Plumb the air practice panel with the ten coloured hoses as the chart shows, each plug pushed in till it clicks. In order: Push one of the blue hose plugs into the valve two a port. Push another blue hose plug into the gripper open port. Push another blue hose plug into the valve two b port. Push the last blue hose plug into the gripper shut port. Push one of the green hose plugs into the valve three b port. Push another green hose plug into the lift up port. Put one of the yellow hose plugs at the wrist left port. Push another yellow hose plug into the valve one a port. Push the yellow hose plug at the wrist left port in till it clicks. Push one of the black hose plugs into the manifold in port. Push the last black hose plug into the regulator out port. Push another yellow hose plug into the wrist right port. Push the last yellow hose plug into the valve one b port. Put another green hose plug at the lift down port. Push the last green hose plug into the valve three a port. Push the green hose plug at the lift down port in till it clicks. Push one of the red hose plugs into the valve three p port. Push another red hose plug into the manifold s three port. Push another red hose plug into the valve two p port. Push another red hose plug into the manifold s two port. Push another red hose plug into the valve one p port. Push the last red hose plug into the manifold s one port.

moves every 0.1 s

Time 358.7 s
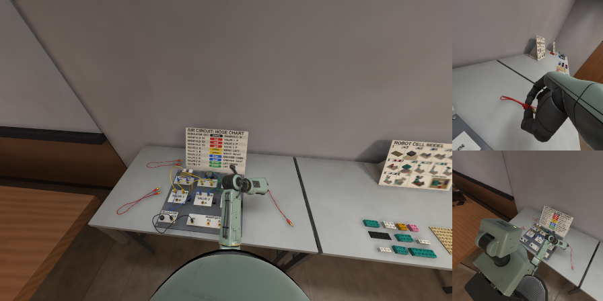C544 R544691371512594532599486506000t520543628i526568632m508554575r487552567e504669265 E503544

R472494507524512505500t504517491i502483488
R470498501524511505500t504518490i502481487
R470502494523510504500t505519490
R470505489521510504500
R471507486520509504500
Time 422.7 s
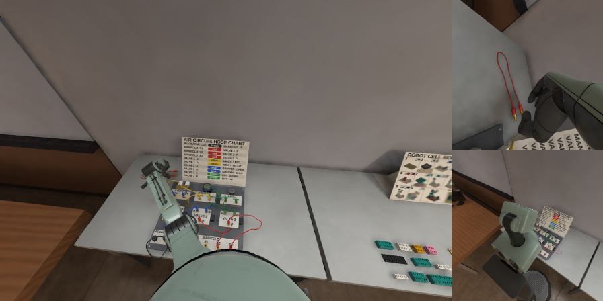C544 R410701405530591528439495579011t522535629i523578630m508552589r487548579e465646296 E503544

B526500500
B512500500
hold
hold
hold
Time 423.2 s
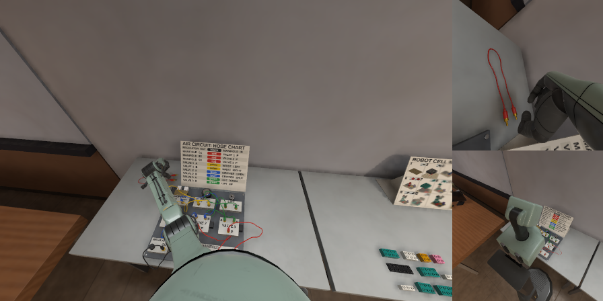C544 R410701405530591528439495579011t522535629i523578630m508552589r487548579e465646298 E503544

hold
hold
hold
hold
R500508498
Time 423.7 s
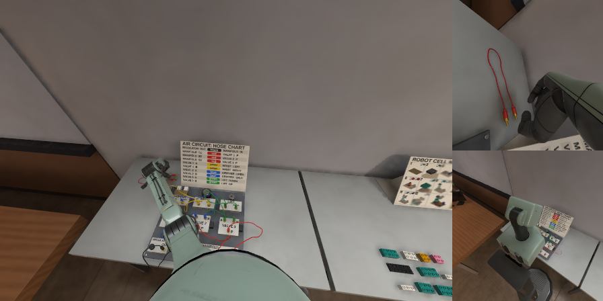C544 R410701405530591528439495579011t522535629i523578630m508552589r487548579e465646297 E503544

R500517498
R501520499
R500518500
R500513500
R500508499
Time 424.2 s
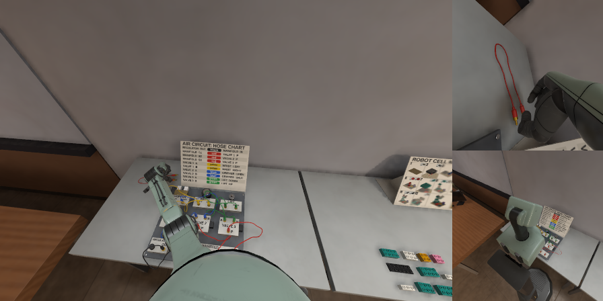C544 R410710404530591528439495579011t522535629i523578630m508552589r487548579e464646297 E503544

hold
hold
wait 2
R500500500
hold
hold
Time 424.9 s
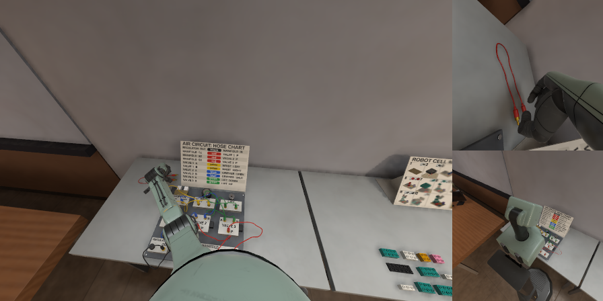C544 R410711404530591528439495579011t522535629i523578630m508552589r487548579e464646297 E503544

R504507503500499500500
R508514506
R509518507500498500500
R508518507
R505517504
